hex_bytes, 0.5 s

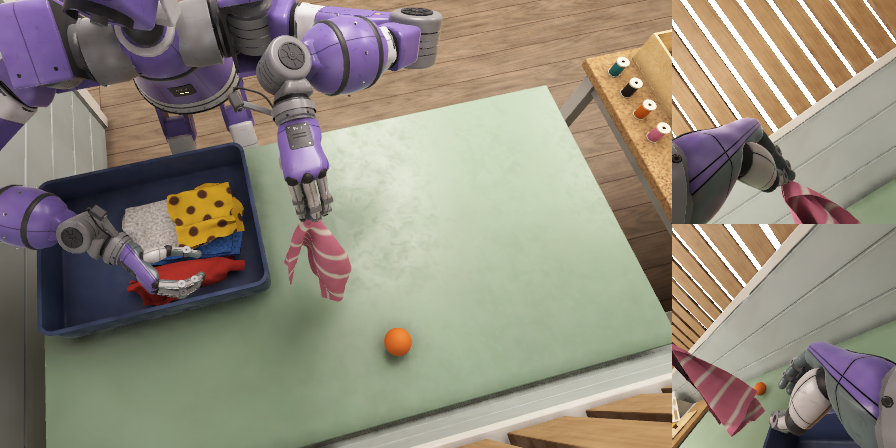R -272 854 250, 92 31 24, 25 0 -97, 31, tips 15 24 124, 21 70 125, 4 70 125, -13 70 121. L -42 634 268, 14 82 -55, -20 57 80, 0, tips 12 -47 123, 21 -44 124, 3 -51 126, -13 -47 122. Base. Camera 1040, 1 93 37, 100 -1 0

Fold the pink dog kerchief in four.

800800800800800800AD4800800800800800800800800800800800800800800800800800800FFF800800800800800800800800800800800800800800800
